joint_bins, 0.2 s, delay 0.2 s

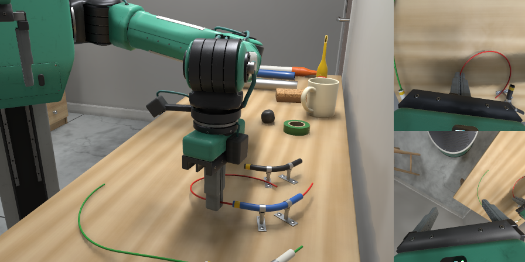R joints 96 18 -71 89 -84 110 -107, 577 -29 1042, 0 0 -100, 0 100 0, 110. L joints 76 38 -70 81 77 -99 74, 687 260 846, 0 0 -100, -56 83 0, 1. Torso joints 514. Camera 1121 17 1153, -84 41 -36, 44 90 0

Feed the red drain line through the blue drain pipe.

128 128 128 128 128 128 128 255 128 128 128 129 127 128 129 1 128
